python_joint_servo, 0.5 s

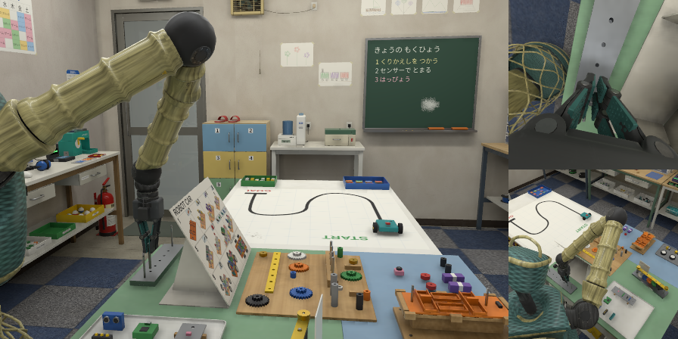R joints 126 27 36 133 -87 -44 46, 510 -106 838, 0 0 -100, 68 -73 0, 7. Torso joints 612. Base. Camera -64 -1298 1309, 63 76 -18, 77 -64 -1
arm.servo_j([2.201, 0.469, 0.624, 2.327, -1.510, -0.762, 0.809])
arm.gripper.move(0.007)
torso.move(0.612)
base.move(0.000, 0.000, 0.000)

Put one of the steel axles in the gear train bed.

arm.servo_j([2.181, 0.456, 0.611, 2.322, -1.542, -0.744, 0.834])
arm.gripper.move(0.000)
